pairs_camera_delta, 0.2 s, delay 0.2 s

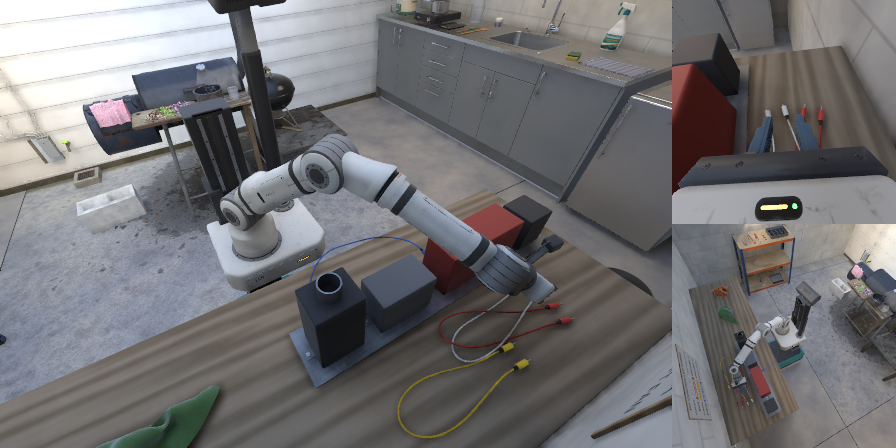R 453 126 700, 71 20 67, 45 60 -66, 32. Base. Camera 1596, -4 -72 -69

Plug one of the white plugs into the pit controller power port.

position x=+30 y=+5 z=+24 rotation rx=+0.5 ry=-4.1 rz=-5.7
